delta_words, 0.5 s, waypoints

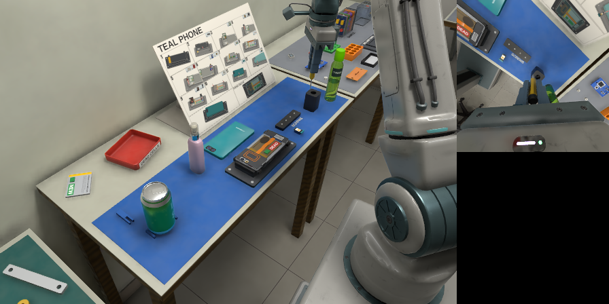R 233 473 882, -1 100 -2, -8 2 100, 14. Base. Camera 1359, 0 67 75, 100 0 0

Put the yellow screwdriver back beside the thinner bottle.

R right 15 down 7 away 12 tipaway 1 ccw 20 close 14 B500500500
